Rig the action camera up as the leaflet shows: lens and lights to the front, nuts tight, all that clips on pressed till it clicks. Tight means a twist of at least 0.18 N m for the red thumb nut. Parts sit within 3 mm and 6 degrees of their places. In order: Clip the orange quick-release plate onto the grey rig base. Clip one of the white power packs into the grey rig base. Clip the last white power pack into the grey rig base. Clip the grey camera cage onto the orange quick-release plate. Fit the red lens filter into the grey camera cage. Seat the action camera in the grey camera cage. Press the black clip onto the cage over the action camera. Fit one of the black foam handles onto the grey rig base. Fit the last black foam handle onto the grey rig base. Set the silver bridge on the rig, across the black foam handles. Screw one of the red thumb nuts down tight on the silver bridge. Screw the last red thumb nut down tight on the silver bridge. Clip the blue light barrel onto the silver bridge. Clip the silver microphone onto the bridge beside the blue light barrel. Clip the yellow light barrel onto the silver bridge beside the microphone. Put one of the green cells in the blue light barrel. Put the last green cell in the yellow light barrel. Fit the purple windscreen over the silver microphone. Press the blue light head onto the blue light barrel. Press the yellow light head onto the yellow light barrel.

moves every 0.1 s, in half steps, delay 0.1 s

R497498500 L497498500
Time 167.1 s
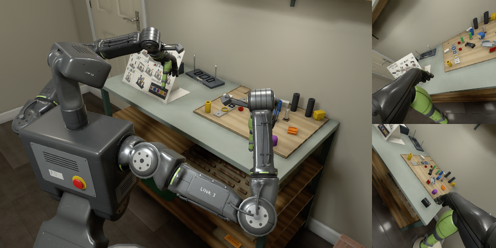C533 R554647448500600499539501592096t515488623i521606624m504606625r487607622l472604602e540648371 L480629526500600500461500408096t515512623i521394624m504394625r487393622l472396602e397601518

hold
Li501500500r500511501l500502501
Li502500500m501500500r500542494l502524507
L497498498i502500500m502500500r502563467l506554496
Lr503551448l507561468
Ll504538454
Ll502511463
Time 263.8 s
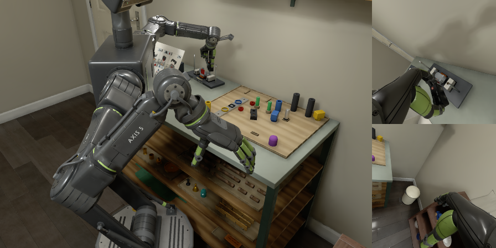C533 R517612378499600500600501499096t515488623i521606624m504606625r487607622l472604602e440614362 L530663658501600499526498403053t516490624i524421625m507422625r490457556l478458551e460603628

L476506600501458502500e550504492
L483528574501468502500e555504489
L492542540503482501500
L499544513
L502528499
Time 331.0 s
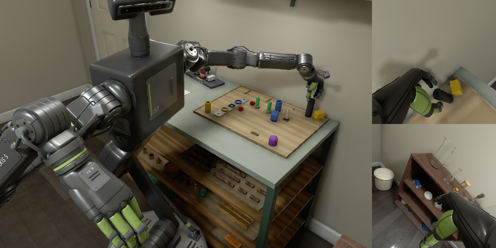C533 R466612337499600500586501449096t515488623i521606624m504606625r487607622l472604602e391615361 L649673566501600499417500444044t515483624i523424625m506424625r490459566l478461560e553622567

L498524499t500494500i500506500m500506500
L498514499t500488500i500512500m500512500
Lt500488500i500512500m500512500
Lt500491500i500505500m500505500
Lt500501500i500502500
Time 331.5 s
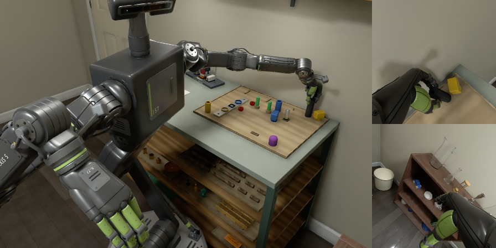C533 R466612337499600500586501449096t515488623i521606624m504606625r487607622l472604602e391615361 L649677566501600499417500444024t515474625i523434626m506434626r490459566l478461560e553624566

Lt502487496i499507498m500507497r500500499l501500499
Lt503473490i498515495m500514494r500500497l501500497
Lt504465485i498518493m499517492
L498494499t504467486r500500497
L498474499t504467486i498519493m499517492r500500497l500500498
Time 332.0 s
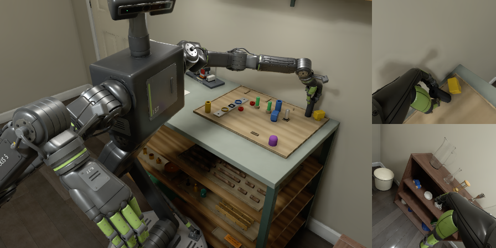C533 R466612337499600500586501449096t515488623i521606624m504606625r487607622l472604602e391615361 L649677566501600499417500444020t515471624i524435625m505436625r490459563l479461557e553624566

L491452495t504469487i497518494m500516493l501500498
L465442477t503471488i497517494m501515494r500500497l501499498e478466538
L434444458t503473490i497516495m501513495l500499498
L414452445t503476491i498515495m500513495r500499497l500500498
L407456437t502477492i498514496m499512495l500500498
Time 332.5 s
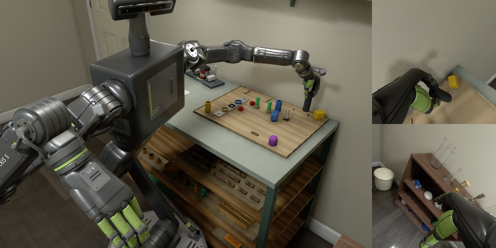C533 R466612337499600500586501449096t515488623i521606624m504606625r487607622l472604602e391615361 L637664558501600500417501444020t515471624i524435625m506436625r490459559l479460554e546615576

L403460435t502479493i498513496m499511495r500499498l500499498
L405462436t502480494i498512496m500510496
L410464439t502481494r499499499l500499499
L417466443t502481494r499499499l500499499
L435474456i499511497
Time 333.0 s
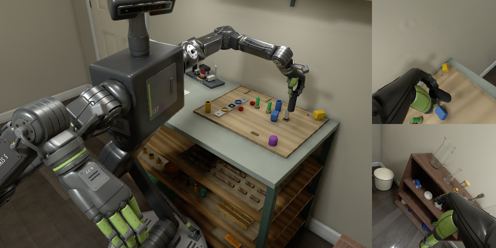C533 R466612337499600500586501449096t515488623i521606624m504606625r487607622l472604602e391615361 L614655542501600500417501444021t515472624i523436625m506436625r490458557l478459552e539604583

L455482469t502479493r500499499
L479490484t502478493i498512496m500510496
L494496494
hold
hold
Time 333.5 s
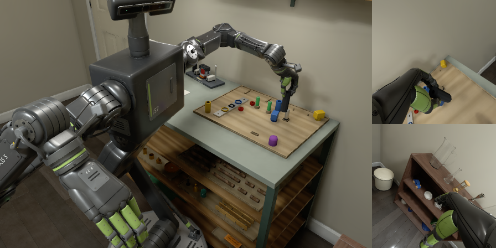C533 R466612337499600500586501449096t515488623i521606624m504606625r487607622l472604602e391615361 L606652537500600499417500444021t515472624i523436625m507436625r490457556l478458551e538601584

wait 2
B500499503
B499498513
B497496528
B496493542
B495491553
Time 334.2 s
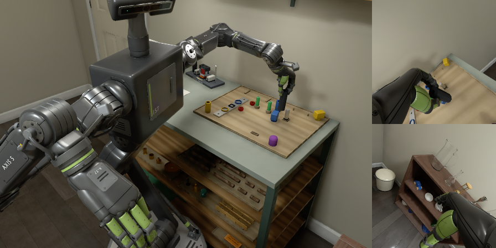C533 R471612337499600500588501453096t515488623i521606624m504606625r487607622l472604602e395615357 L603652542500600499420500440021t515472624i523436625m507436625r490457556l478458551e532602587

B494490562
B494489569
B494488572
B494488572
B494489569
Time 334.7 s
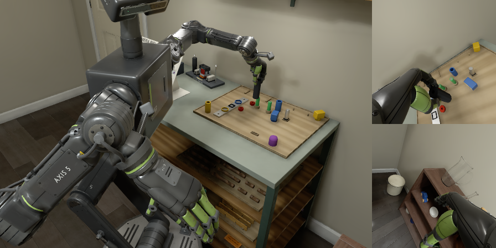C533 R497612340499600500597501475096t515488623i521606624m504606625r487607622l472604602e419615343 L578652571500600499436500423021t515472624i523436625m507436625r490457556l478458551e499601598

Lt503477493m499511496 B494490562
B495491554
B496493543
L500498500502500499500 B497496530
Lt503478493m500510496 B498498515
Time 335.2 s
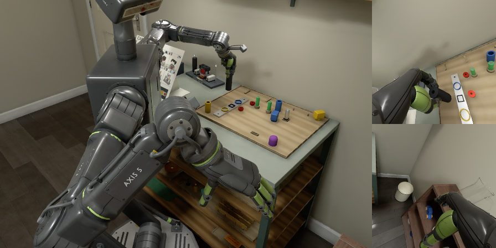C533 R521612349499600500600501497096t515488623i521606624m504606625r487607622l472604602e445615334 L548652592501600500455500411020t515472624i523436625m506437625r490457556l478458551e466601601

hold
hold
Lt502479493m500509496
hold
hold
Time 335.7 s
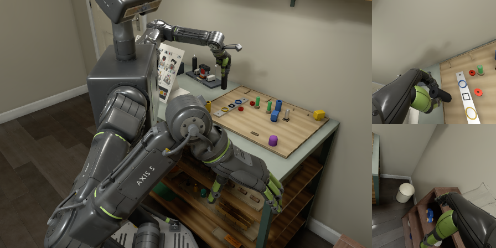C533 R524612351499600500600501499096t515488623i521606624m504606625r487607622l472604602e448615334 L545652595501600500457501410021t515472624i523436625m506437625r490457556l478458551e462601601

L501490528500494500500
L501482563500486500500
L497476594500480500500
L491474614500474500500
L488472625500470500500
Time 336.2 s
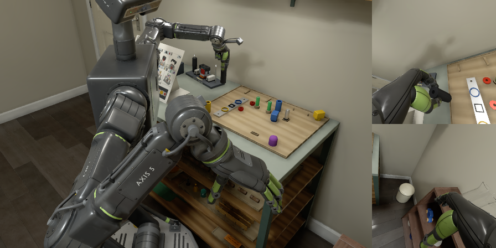C533 R524612351499600500600501499096t515488623i521606624m504606625r487607622l472604602e448615334 L544648610501600500468500405021t515472624i523436625m506437625r490457556l478458551e460599601

L487472628500470500500
L488472629502470499500
L488472629502470499500
L488474625500470500500
L489480615500472500500
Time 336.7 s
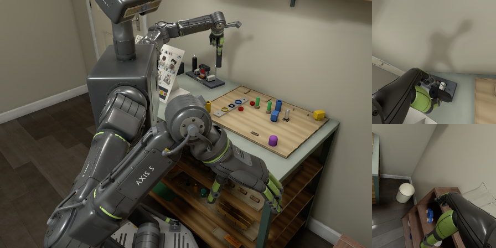C533 R524612351499600500600501499096t515488623i521606624m504606625r487607622l472604602e448615334 L541640649501600499498499400021t515472624i523436625m506437625r490457556l478458551e469607600

L493500580501480502500
L496516543503490501500
L499514517
hold
hold
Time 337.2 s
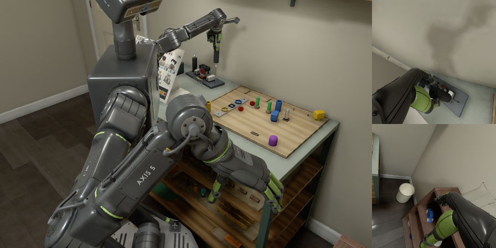C533 R524612351499600500600501499096t515488623i521606624m504606625r487607622l472604602e448615334 L540642661501600499508499400021t515472624i523436625m506437625r490457556l478458551e477611597

L499496498
L499498498
L501502494t501479493i499511497
L505506492
L503510493
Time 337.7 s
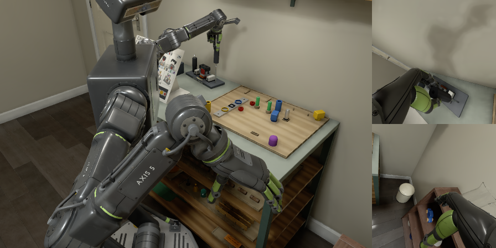C533 R524612351499600500600501499096t515488623i521606624m504606625r487607622l472604602e448615334 L540643660501600500508500400021t515472624i524436625m506436625r490457556l478458551e477612598

L502510496
L499510498
L499510498
hold
Lt501480494m499509497
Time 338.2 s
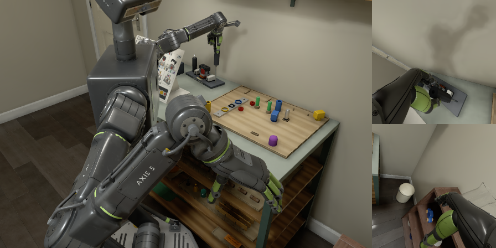C533 R524612351499600500600501499096t515488623i521606624m504606625r487607622l472604602e448615334 L541646660501600500508500400021t515472624i524436625m506436625r490457556l478458551e476612598

hold
Lt502480494
L500500500t502481494
L500488500
L501476502498498501500
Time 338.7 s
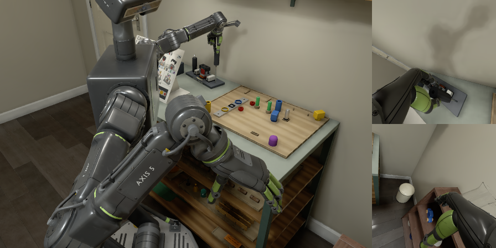C533 R524612351499600500600501499096t515488623i521606624m504606625r487607622l472604602e448615334 L541645660501600500508500400021t514472624i524436626m505436625r490457556l478458551e476612598

L501478502
hold
hold
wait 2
L498502497503500498500
L497506495506500499500
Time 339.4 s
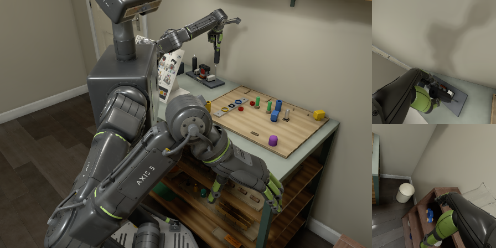C533 R524612351499600500600501499096t515488623i521606624m504606625r487607622l472604602e448615334 L541642660501600499509499400021t514472624i524436626m505436625r490457556l478458551e479612597

L495508496
L498510497
L499510498
L500508500
hold
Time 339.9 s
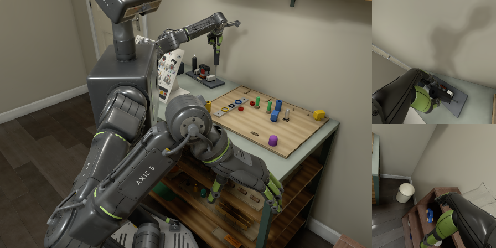C533 R524612351499600500600501499096t515488623i521606624m504606625r487607622l472604602e448615334 L541645660501600502509502400021t514472624i524436626m505436625r490457556l478458551e476612598

hold
Lt503480493
hold
hold
L500488500t503479493i498513496m500510496
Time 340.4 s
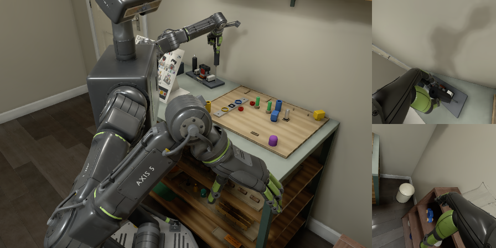C533 R524612351499600500600501499096t515488623i521606624m504606625r487607622l472604602e448615334 L541646660502600502509502400020t515471624i524435626m505436625r490457556l478458551e476613598

L500476500t503478493m500511496
L500478500
hold
L499496498m500510496
hold
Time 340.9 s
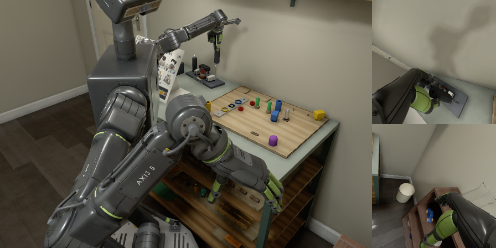C533 R524612351499600500600501499096t515488623i521606624m504606625r487607622l472604602e448615334 L541642660501600502509502400020t515472624i524436626m506436625r490457556l478458551e477612598

Lt503480494i498512496m500509496
L499502498
L496508498
L496510498t502480494
L496510498t502479493
L497510499
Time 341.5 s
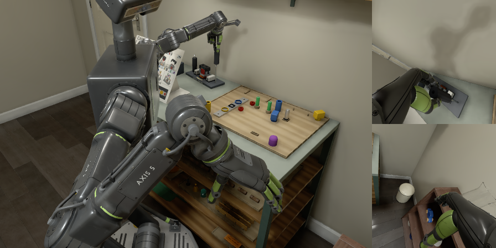C533 R524612351499600500600501499096t515488623i521606624m504606625r487607622l472604602e448615334 L541644660501600502509502400021t516472624i524436625m506437625r490457556l478458551e476612598

L498508501
L499504498t502478493i498512496
Lt502477493i498513496
L500504500t502477492m500509496
hold
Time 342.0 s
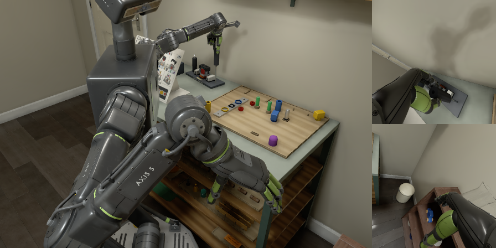C533 R524612351499600500600501499096t515488623i521606624m504606625r487607622l472604602e448615334 L540646659502600502509502400020t515472624i524436625m506437625r490457556l478458551e475612598

L500502500t502477493
L499488503
L500476504498500501500
L499478503
Lt502479493i498512496m500509497
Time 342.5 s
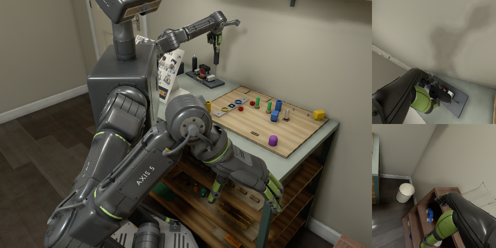C533 R524612351499600500600501499096t515488623i521606624m504606625r487607622l472604602e448615334 L541643660502600501509501400021t515472624i524436625m506437625r490457556l478458551e476612598

hold
Lt502480494m500508497
Li498511496
Lt502481494
L499500498
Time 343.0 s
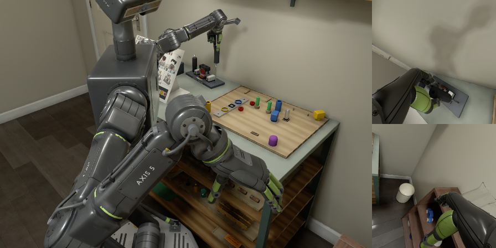C533 R524612351499600500600501499096t515488623i521606624m504606625r487607622l472604602e448615334 L541642660501600501509501400021t515472624i524436625m507436625r490457556l478458551e477612598

L496506498
L496508498t502478493i498513496m499510496
L497510499t502477492
L499510498
L499508498
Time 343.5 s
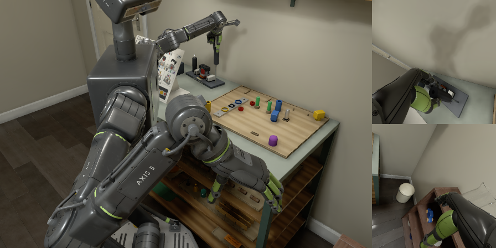C533 R524612351499600500600501499096t515488623i521606624m504606625r487607622l472604602e448615334 L540645660501600501509501400021t515472624i523436625m506436625r490457556l478458551e476612598

L499506498
hold
hold
hold
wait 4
L499522498e489494502
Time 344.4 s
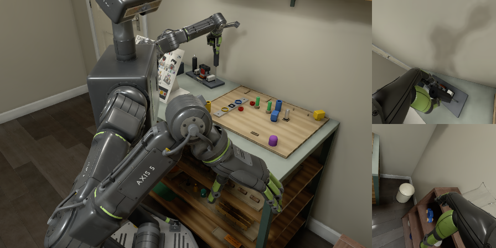C533 R524612351499600500600501499096t515488623i521606624m504606625r487607622l472604602e448615334 L540647660501600501509501400020t515471624i523435625m506436625r490457556l478458551e475613598

L499546498e489502502
L500558500t502479493
L502566499
L500568500
L500566500
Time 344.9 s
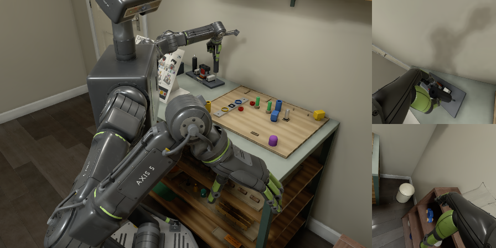C533 R524612351499600500600501499096t515488623i521606624m504606625r487607622l472604602e448615334 L540659660501600501509501400020t515472624i523435625m506436625r490457556l478458551e474615598

L500556500
L500546500
L500534500
L499522498
hold
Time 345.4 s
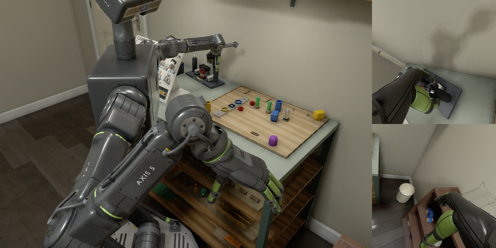C533 R524612351499600500600501499096t515488623i521606624m504606625r487607622l472604602e448615334 L541674660501600501509501400021t515472624i523435625m506436625r490457556l478458551e475620596

L499500498
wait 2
Lt501489497i499507498m500505498
L500498500t500501500i500501500m500501500
Lt500502500i500498500m500498500
Lt500503500i500495500m500496500
Lt500509500i500489500m500488500r500501502l500501501
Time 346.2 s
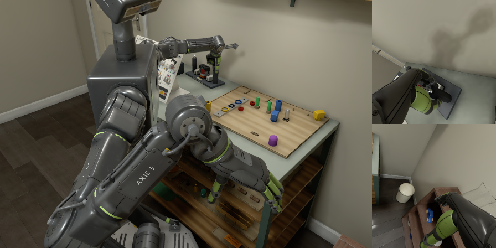C533 R524612351499600500600501499096t515488623i521606624m504606625r487607622l472604602e448615334 L541675660501600501509501400025t515474624i523434625m506435625r490457556l478458551e475621596

Lt500516500i500483500m500481500r500503503l500500503
Lt500513500i500488500m500486500r500502506l500501504
Lt500507500r500501504l501503504
Lm500499500l501502505
Lr500499504
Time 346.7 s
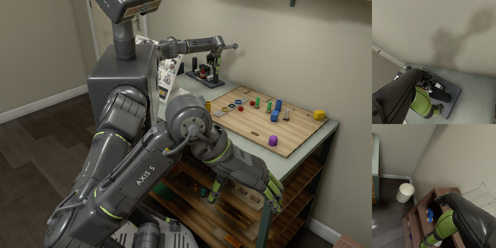C533 R524612351499600500600501499096t515488623i521606624m504606625r487607622l472604602e448615334 L541675660501600501509501400056t515489624i523418625m506417625r490460561l478460555e475621596

hold
Lr500500502l500500502
L499482498r500500502
L499454498r500501501
L501424490500504500500t500496500i500502500m500502500
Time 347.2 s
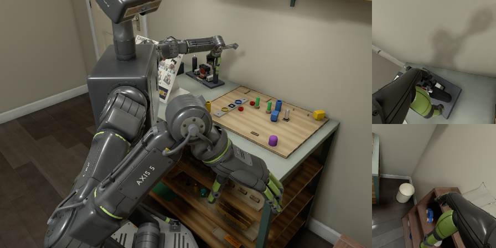C533 R524612351499600500600501499096t515488623i521606624m504606625r487607622l472604602e448615334 L541674660501600501509501400056t515489624i523418625m506417625r490459565l478461559e475620596

L502404473500508500500t501491500i500504500m500504500r500500498l501500498
L504418457500526500500t500499500i500501500m500501500r500500501l501500500
L506456449500554500500i500499500r500500501
L509494438498572501500l500500501
L512516424498578501500e446402503
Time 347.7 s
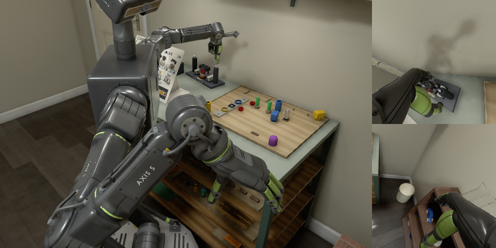C533 R524612351499600500600501499096t515488623i521606624m504606625r487607622l472604602e448615334 L542656652501600502487502401051t515486624i523420625m506419626r490460566l479461559e465607600

L512528417498580501500e462418495
L512534417497578499500e472442494
L511538415498578501500
L514536416498578501500
L512536417498578501500
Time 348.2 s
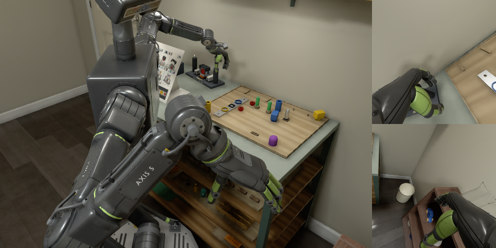C533 R524612351499600500600501499096t515488623i521606624m504606625r487607622l472604602e448615334 L545663630500600500424501435053t515487624i523419625m506419626r490460566l479461560e456588600

L512536417497578499500
L512536417497578499500
L514536416499578498500
L515538413500578500500
L515538413498580501500
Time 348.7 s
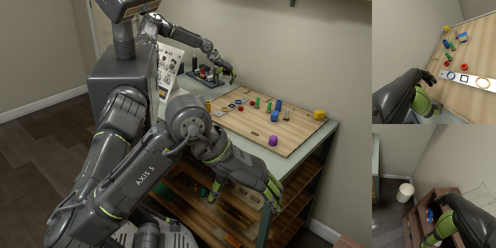C533 R524612351499600500600501499096t515488623i521606624m504606625r487607622l472604602e448615334 L548673608500600500400500502053t515487624i523419625m506419626r490460566l479461560e456593600

L514536416498578501500
L514534416499578498500
L510534433499562498500
L504540457498540501500
L502530480500520500500
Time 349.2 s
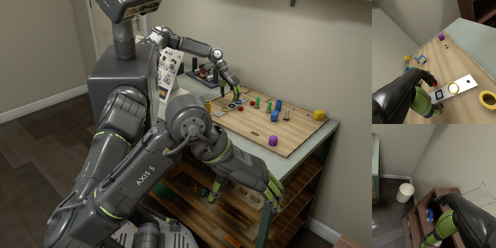C533 R524612351499600500600501499096t515488623i521606624m504606625r487607622l472604602e448615334 L551683586499600499425500566053t515487624i523419625m506419626r490460566l479461560e466609600

L500514493
hold
hold
hold
hold
Le506490501
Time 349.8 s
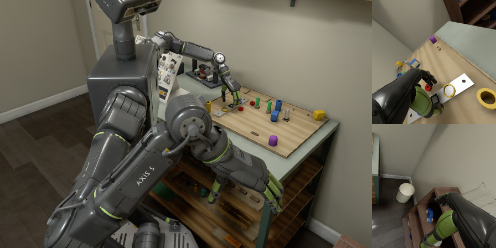C533 R524612351499600500600501499096t515488623i521606624m504606625r487607622l472604602e448615334 L552687583499600499431500572053t515487624i523419625m506419626r490460566l479461560e468613599

hold
Le506488501
hold
Le506488501
hold
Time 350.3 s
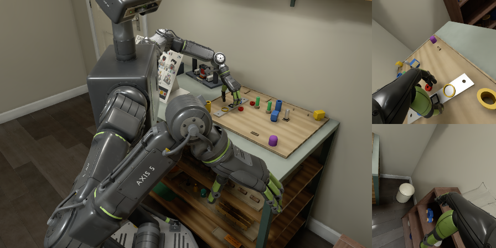C533 R524612351499600500600501499096t515488623i521606624m504606625r487607622l472604602e448615334 L552687583499600499431500572053t515487624i523419625m506419626r490460566l479461560e469611599

Le508488502
hold
Le504486502
hold
hold
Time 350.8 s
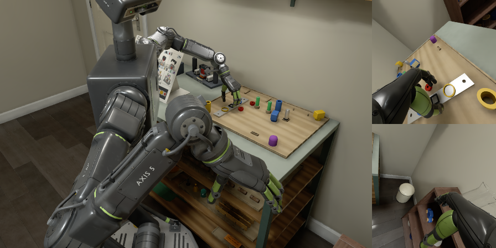C533 R524612351499600500600501499096t515488623i521606624m504606625r487607622l472604602e448615334 L552687583499600499431500572053t515487624i523419625m506419626r490460566l479461560e470607599

Le506494501
hold
hold
hold
hold
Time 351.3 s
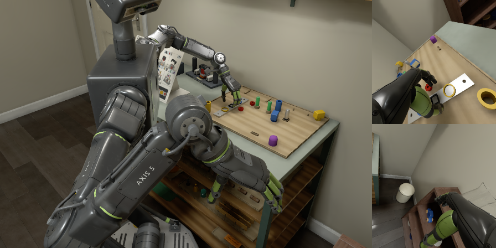C533 R524612351499600500600501499096t515488623i521606624m504606625r487607622l472604602e448614334 L552687583499600499431500572053t515487624i523419625m506419626r490460566l479461560e471606599

L497510499
L496522500
L496526500
L497524502
L498522501
